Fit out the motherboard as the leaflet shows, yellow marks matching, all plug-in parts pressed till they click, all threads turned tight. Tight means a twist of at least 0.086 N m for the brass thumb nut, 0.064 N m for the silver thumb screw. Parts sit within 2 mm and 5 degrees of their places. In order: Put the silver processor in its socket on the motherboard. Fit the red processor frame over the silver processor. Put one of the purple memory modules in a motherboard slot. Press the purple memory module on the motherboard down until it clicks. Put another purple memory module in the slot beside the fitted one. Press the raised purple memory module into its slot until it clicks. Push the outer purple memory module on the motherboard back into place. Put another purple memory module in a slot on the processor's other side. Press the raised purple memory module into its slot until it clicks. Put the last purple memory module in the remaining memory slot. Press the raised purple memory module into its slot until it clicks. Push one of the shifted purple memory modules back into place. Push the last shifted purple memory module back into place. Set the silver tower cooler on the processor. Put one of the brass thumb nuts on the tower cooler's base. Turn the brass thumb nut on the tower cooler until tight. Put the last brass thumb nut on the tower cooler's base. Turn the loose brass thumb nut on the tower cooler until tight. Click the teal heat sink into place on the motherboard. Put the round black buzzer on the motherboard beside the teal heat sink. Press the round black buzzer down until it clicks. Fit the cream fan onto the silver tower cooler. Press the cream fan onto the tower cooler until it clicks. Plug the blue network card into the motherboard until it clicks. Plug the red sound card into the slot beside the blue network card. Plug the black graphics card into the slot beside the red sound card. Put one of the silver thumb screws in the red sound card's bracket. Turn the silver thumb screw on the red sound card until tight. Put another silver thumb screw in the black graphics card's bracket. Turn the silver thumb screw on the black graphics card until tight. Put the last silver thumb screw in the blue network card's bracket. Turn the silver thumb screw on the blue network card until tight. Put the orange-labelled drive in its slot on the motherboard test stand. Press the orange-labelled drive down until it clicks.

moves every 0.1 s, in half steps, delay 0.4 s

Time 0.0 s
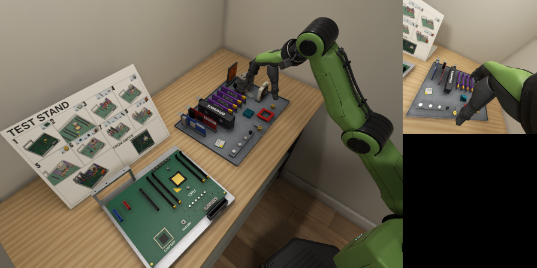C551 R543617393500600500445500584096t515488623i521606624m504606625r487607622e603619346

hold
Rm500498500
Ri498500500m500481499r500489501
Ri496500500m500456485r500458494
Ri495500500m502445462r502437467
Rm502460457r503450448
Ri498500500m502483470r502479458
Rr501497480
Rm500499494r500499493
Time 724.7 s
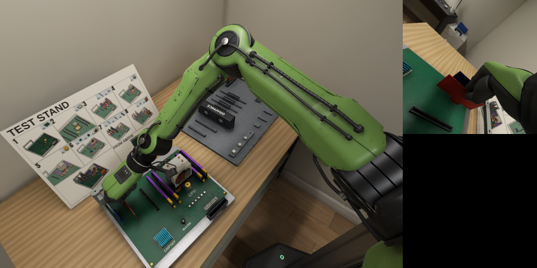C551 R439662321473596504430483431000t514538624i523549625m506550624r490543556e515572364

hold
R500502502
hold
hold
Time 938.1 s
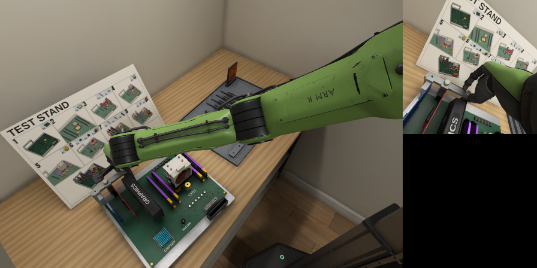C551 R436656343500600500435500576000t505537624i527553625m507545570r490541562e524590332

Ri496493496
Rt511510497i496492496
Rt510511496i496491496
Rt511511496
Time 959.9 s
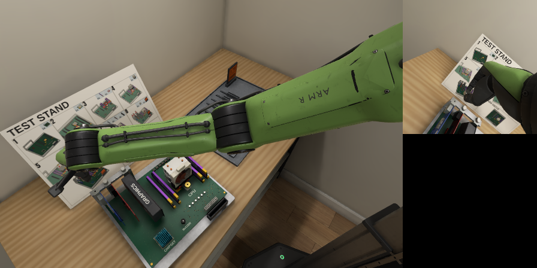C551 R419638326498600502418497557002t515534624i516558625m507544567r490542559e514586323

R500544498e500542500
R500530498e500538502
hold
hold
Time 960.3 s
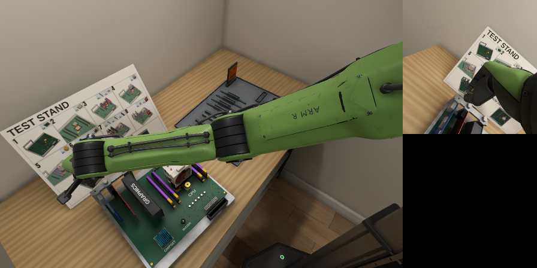C551 R419646326498600502418497557002t515534624i516558625m507544567r490542559e514594323

hold
hold
hold
R500502500
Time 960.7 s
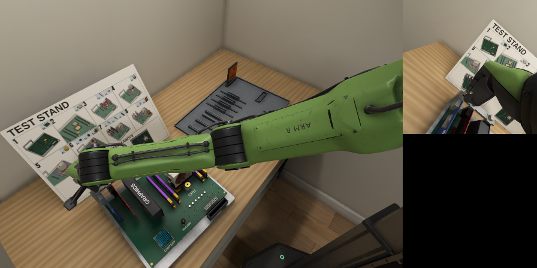C551 R419653326498600502418497557002t515534624i516558625m507544567r490542559e514602323

R500510500e500508500
R500518500e500518500
R500518498e500520500
hold
hold
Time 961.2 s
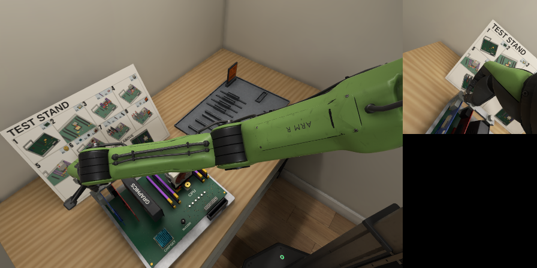C551 R419653326498600502418497557002t515534624i516558625m507544567r490542559e514601323

Rt500508499i501492498
Rt500507499i501494498
hold
R500502500500502500500t501505499i501495499
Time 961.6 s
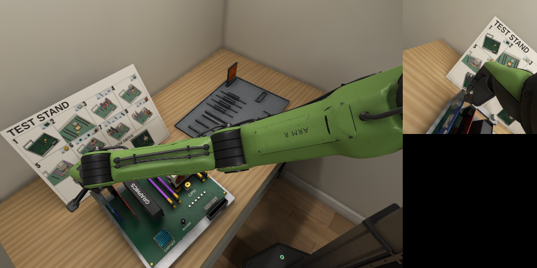C551 R419656326498600502418497557002t515534624i516558625m507544567r490542559e514605323

R498502498498504498500t500501500i500498500
R496504496496506496500t500499500i500501500
Rt500498500i500502500
Rt501497499i500503499
Rt501496500i500504500
R502498500i499505500m500500502r500499503
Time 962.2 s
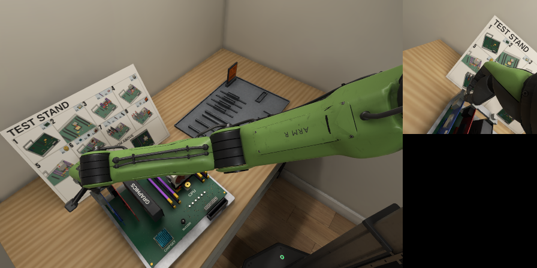C551 R419656326499600501419498559003t514533625i516559626m507544567r490542559e514604323

Rt500498500m500501503r500499505
Rt500508500i500495500m499499507r500498506
Rr500499504
Ri501494500
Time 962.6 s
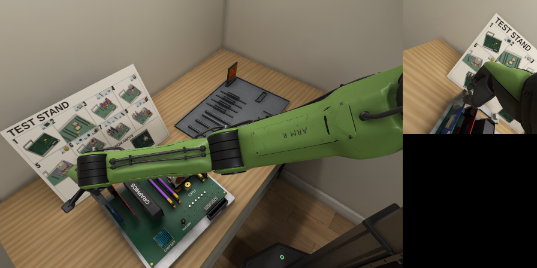C551 R419656325500600500420500560008t515530625i516561625m507544567r490542559e513604322

Rt500502499i501494500m500500501
Rt501507498i501495499
Rt501511496i501491496m500500498r500500498
Rt501515495i502488495m500500497r500500497
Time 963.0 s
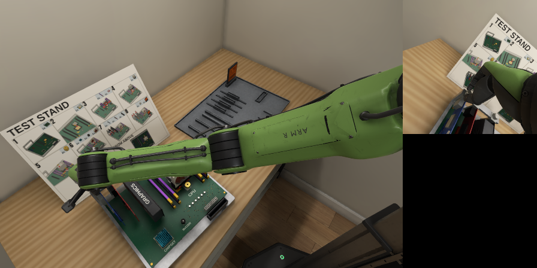C551 R419656325500600500420500560003t515534625i516560626m506543574r490540566e513604322

Rm500500497r500500497
Rm500500497r500500497
Rt501513496m500500497r500500497
Rm500500497r500500497
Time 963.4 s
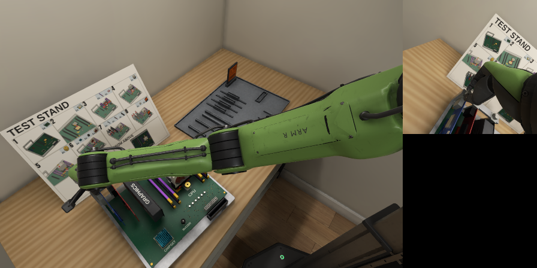C551 R419656325500600500420500560001t515534625i516558626m506544573r490540565e513604322

hold
Rm500500497r500501497
hold
Rm500500497r500501498
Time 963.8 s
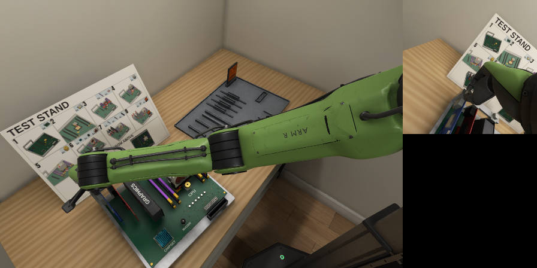C551 R419656325500600500420500560001t515535625i516558626m506544569r490540561e513604322

hold
Rm500501497r500501499
hold
hold
hold
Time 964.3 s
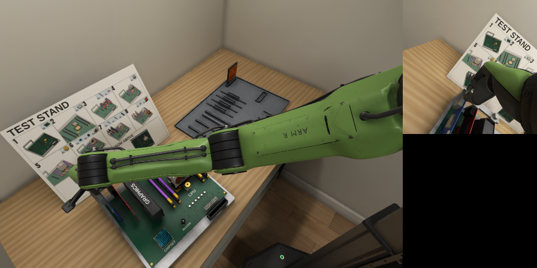C551 R419656325500600500420500560001t515535625i516558626m506544565r490541557e513604322

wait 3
Rt501510497i501490497m500500501r500500501
Rt500499499i500501499m500500502r500500502
Rt500495500i501505500m500500503r500499502
Rt496497500i503504500r500499502
Rt492500500i507501500m500500502r500499502
R500500500t489504500i509496500m500500502r500500502
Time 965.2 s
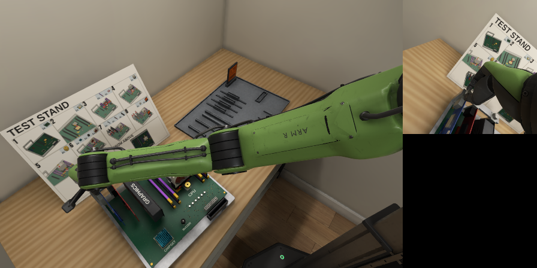C551 R419656325500600500420500560002t515535625i516558626m506545563r490542557e513604322

Rt491506500i509494500r500500502
Rt497507500i503493500
Rt505510499i497491498m500500501
Rt510512498i494488496r500500501
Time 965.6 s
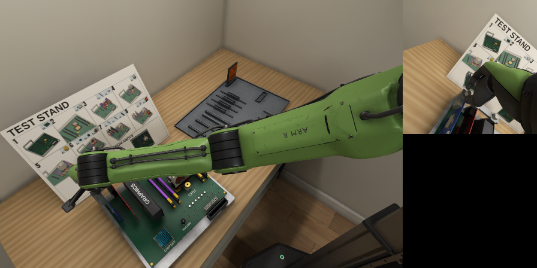C551 R419656325499600500420500560007t509532625i522562625m506545566r490541560e513604322

Rt512508499i495492497m500500501
hold
Rt511508498
Rt511509498i497493497m500500501
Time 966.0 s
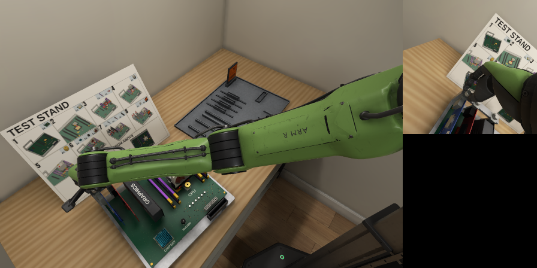C551 R419656326500600500420500560000t505538625i525553625m506545568r490541561e513604322

Rt512510497i497492496
Rt512511496i496491496r500500501
Rt512512496
Ri497490496
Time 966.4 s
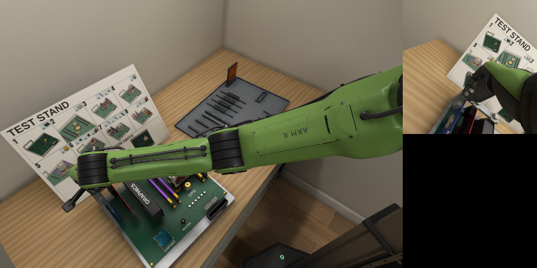C551 R419656326500600500420500560000t507537625i523554625m506545569r490541562e513604322

Ri499489496
Rt506501499i498502500
Rt504498499i500504500
Rt503497499i499505500
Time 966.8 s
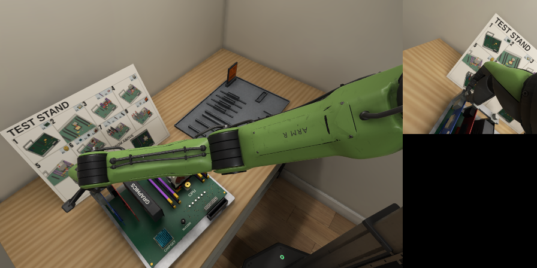C551 R419656326500600500420500560001t510534625i518556625m506545569r490541563e513604322

Rt500498500i501504500
Rt493499500i505502500
Rt489503500i510498500
Rt488506500i511495500
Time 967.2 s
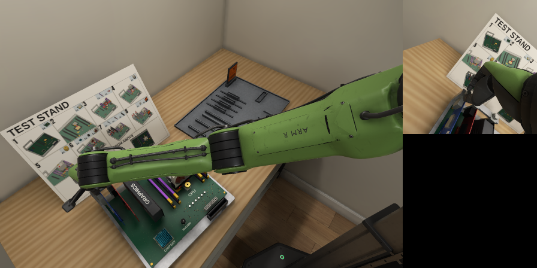C551 R419656325500600500420500560005t516532625i516560625m506545570r490541563e513604322

Rt493507500i506493500
Rt501509500i500491499
Rt508511499i495489497
Rt511512498i494488496
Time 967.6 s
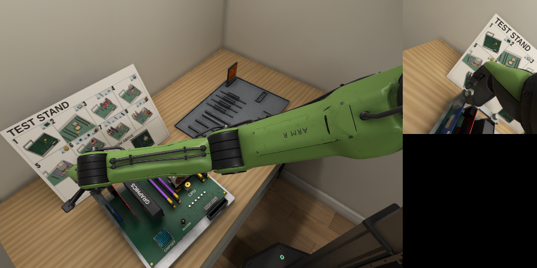C551 R419656325499600500420500560007t510531625i521562626m506545570r490541563e513604322

Rt511508499i496494498
Rt511508498
Ri497493497
Rt512510497i497493496
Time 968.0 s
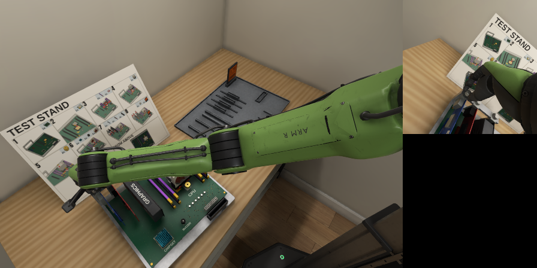C551 R419656325500600500420500560000t505538625i525552625m506545570r490541563e513604322

Rt511511496i496492496
Rt511512496
Ri497490496
Rt509514495
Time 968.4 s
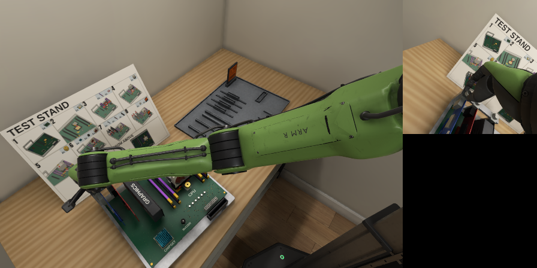C551 R419656325500600500420500560000t507536625i523554626m506545570r490541563e513604322

hold
Rt504500499i498503500
Rt504497499i499506500
Rt502497500
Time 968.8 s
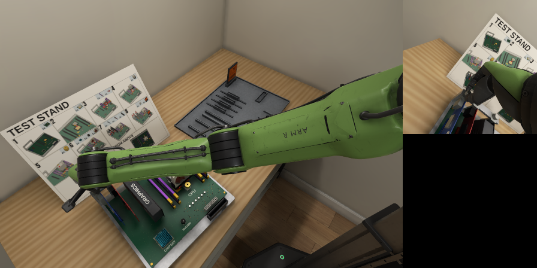C551 R419656326500600500420500560002t512534625i517557626m506545570r490541563e513604322

Rt496498500i503503500
Rt490501500i508499500
Rt487505500i511496500
Rt491507500i509494500
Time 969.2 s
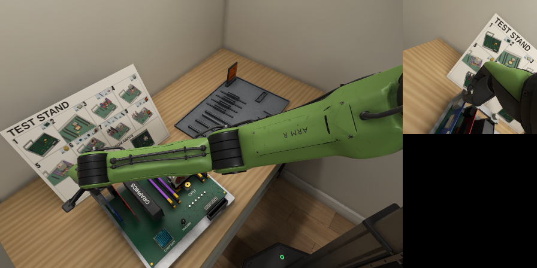C551 R419656325499600500420500560006t517532624i516560625m506545570r490541563e513604322

Rt498508500i503493499
Rt506510499i497490498
Rt510512498i494488496
Rt511508499i495492498
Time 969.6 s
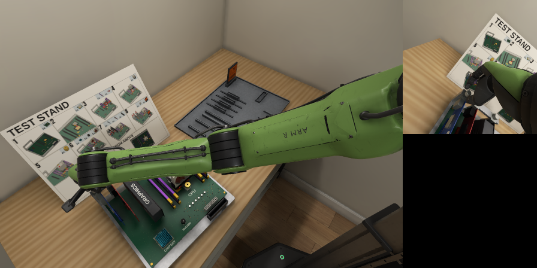C551 R419656325500600500420500560004t505533625i526560626m506545570r490541563e513604322

Rt511507499i496494498
Rt511508498
Rt511510497i497493496
Rt511511496i497492496
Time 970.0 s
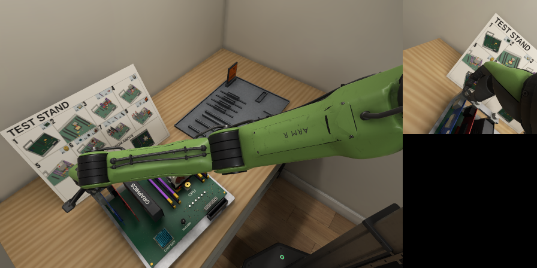C551 R419656325500600500420500560000t506539625i525552625m506545570r490541563e513604322

Rt511512496i496491496
Rt511513496
hold
Rt509515495i500489496
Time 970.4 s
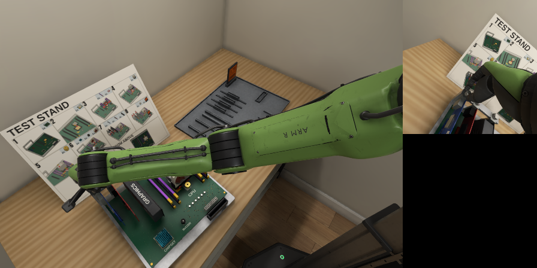C551 R419656325500600500420500560000t508536625i522555625m506545570r490541563e513604322

Rt504501499i498502500
Rt503498499i498505500
Rt503497500i499505500
Rt499498500i501504500
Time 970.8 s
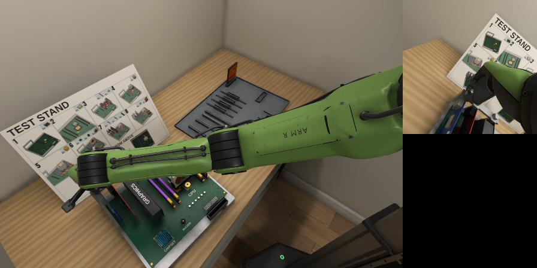C551 R419656325499600500420500560002t514534625i517557626m506545570r490541563e513604322

Rt492500500i506501500
Rt488503500i511497500
Rt488506500i510494500
Rt495507499i505493499
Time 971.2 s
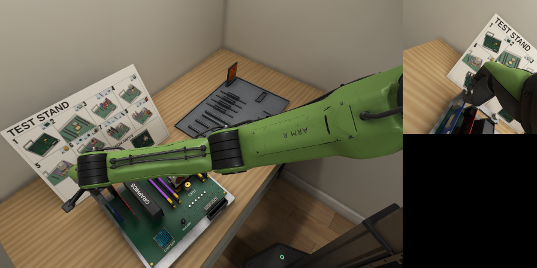C551 R419656325499600500420500560007t517531625i516561626m506545570r490541563e513604322

Rt503509499i498491498
Rt509511498i494489497
Rt511512498i495489497
Rt511508499i497493498
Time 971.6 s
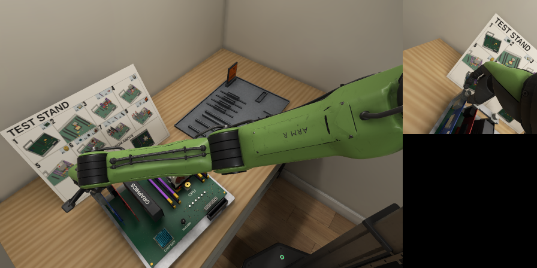C551 R419656325500600500420500560004t505533625i526559626m506545570r490541563e513604322

Ri497493497
Rt511509498
Rt511510497i496492496
Rt512511496i496492496
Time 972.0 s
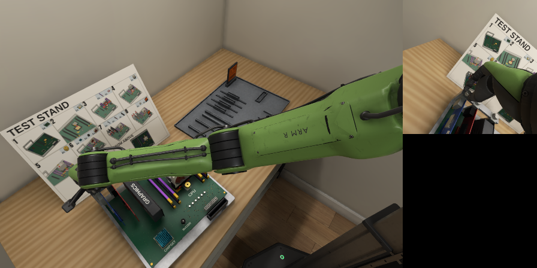C551 R419656325500600500420500560000t506538625i524553625m506545570r490541563e513604322

Rt512512496i496491496
hold
Rt509514495
hold
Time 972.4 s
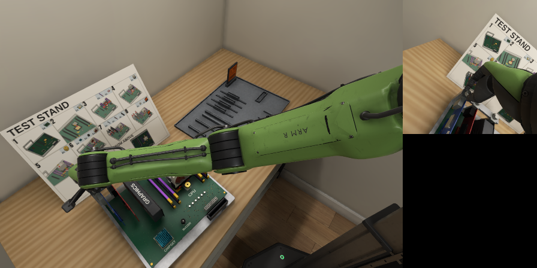C551 R419656325499600500420500560000t508536625i521555626m506545570r490541563e513604322

Rt504499499i499503500
Rt503496500i498506500
Rt501497500i499505500
Rt495499500i504503500
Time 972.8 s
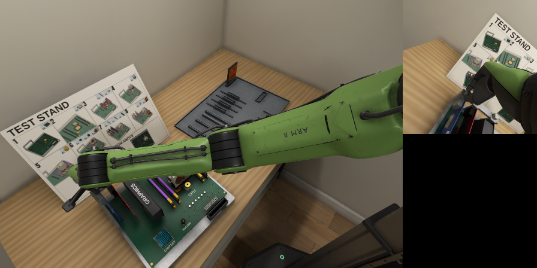C551 R419656326500600500420500560002t514534625i517557626m506545570r490541563e513604322

Rt489502500i509499500
Rt488505500i511495500
Rt492507500i508494500
Rt500508499i501492499
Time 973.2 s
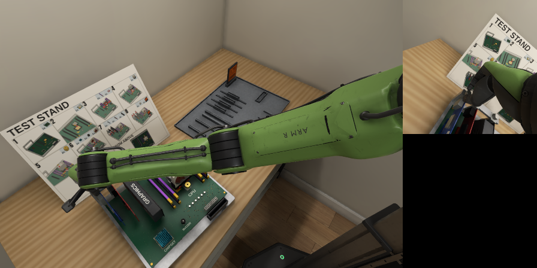C551 R419656325499600500420500560008t516531625i516562626m506545570r490541563e513604322

Rt507511498i496489497
Rt510512498i494488496
Rt511508499i496493498
Rt511508499
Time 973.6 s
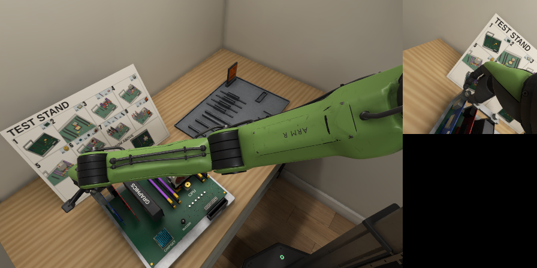C551 R419656325500600500420500560000t504536625i528557626m506545570r490541563e513604322

Rt511509498i497494497
Rt511510497i496493496
Rt511511497i496492496
Rt511512496i496491496
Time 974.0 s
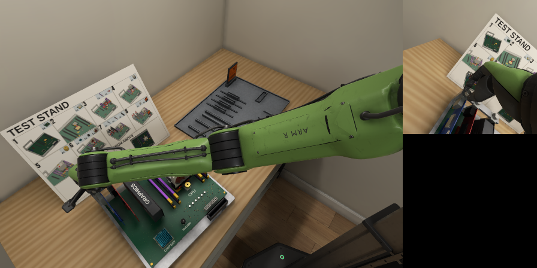C551 R419656325500600500420500560000t506538625i524553625m506545570r490541563e513604322

hold
Rt510514495
hold
Rt504500499i498502500
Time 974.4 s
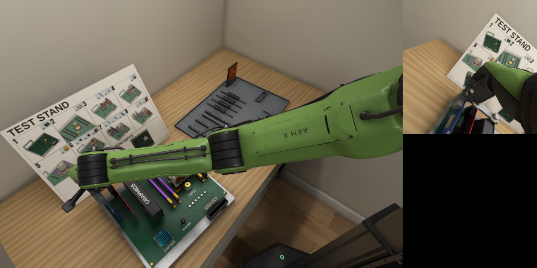C551 R419656325500600500420500560000t510535625i520556625m506545570r490541563e513604322

Rt504497499i498505500
Rt503497500i499505500
Rt498498500i503504500
Rt491500500i507501500
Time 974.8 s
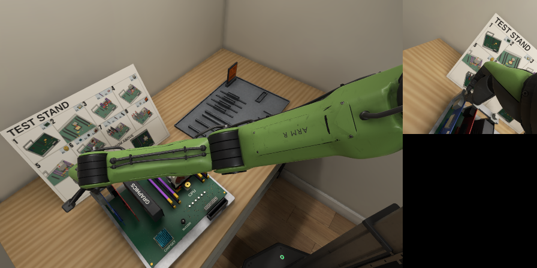C551 R419656326500600500420500560002t514534625i517557626m506545570r490541563e513604322

Rt487504500i510496500
Rt489506500i510494500
Rt496508500i504493500
Rt505510499i498491498
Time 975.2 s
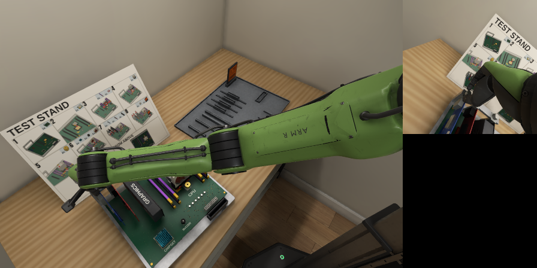C551 R419656325499600500420500560008t515530625i518562626m506545570r490541563e513604322

Rt510512498i494488496
Rt512508499i495492497
hold
hold
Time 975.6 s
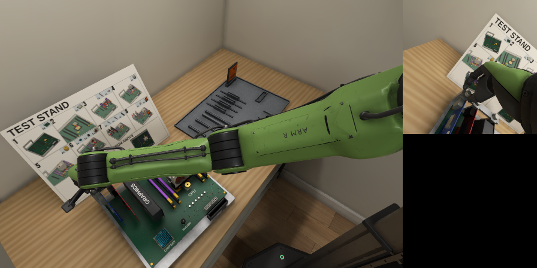C551 R419656325500600500420500560000t504537625i527556626m506545570r490541563e513604322

Rt511509497i497493497
Ri496492496
Rt511511496i496491496
Ri497490496
